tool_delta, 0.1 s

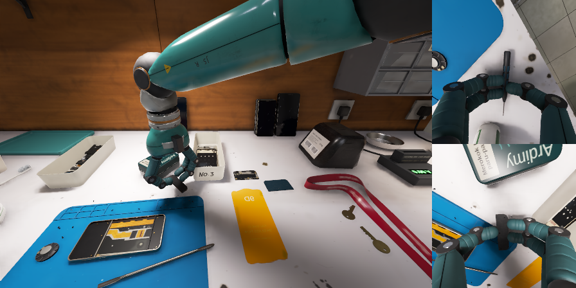R -97 263 298, 1 100 2, 72 -2 69, 12, tips 0 -17 130, 12 13 131, -12 12 131. L -376 291 95, 1 100 2, -64 2 -77, 2, tips 0 12 130, 12 -8 131, -12 -8 131. Base. Head -1 29. Camera 1047, 0 48 88, 100 0 0

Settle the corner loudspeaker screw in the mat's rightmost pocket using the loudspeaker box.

R497499498500499532488t500502498i500499499m500498499 L500500500500500500498t500496497i500505497m500505497 B500500500 E500499
